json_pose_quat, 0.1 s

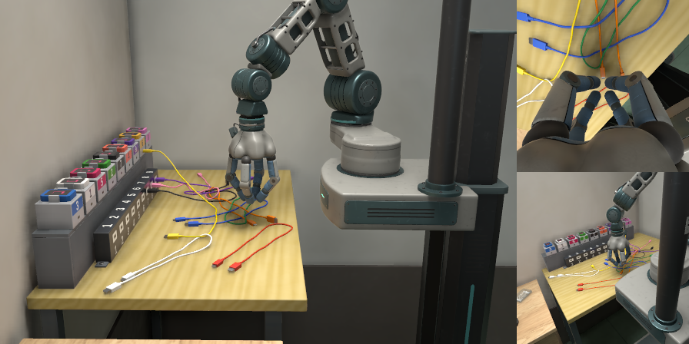R 338 31 77, 0 0 -100, -97 24 0, 18, tips 0 -19 157, 18 0 157, 0 18 157, -18 0 157. Base. Camera 267 1257 479, 5 -96 -27, -100 -5 0
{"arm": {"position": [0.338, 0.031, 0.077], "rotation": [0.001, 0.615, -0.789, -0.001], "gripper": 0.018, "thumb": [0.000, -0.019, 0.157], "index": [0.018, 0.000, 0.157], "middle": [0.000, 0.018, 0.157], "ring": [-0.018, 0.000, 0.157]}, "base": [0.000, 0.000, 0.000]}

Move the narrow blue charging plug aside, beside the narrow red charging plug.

{"arm": {"position": [0.337, 0.030, 0.081], "rotation": [0.011, 0.569, -0.822, -0.003], "gripper": 0.019, "thumb": [0.000, -0.020, 0.158], "index": [0.019, 0.000, 0.158], "middle": [0.000, 0.019, 0.158], "ring": [-0.019, 0.000, 0.158]}}
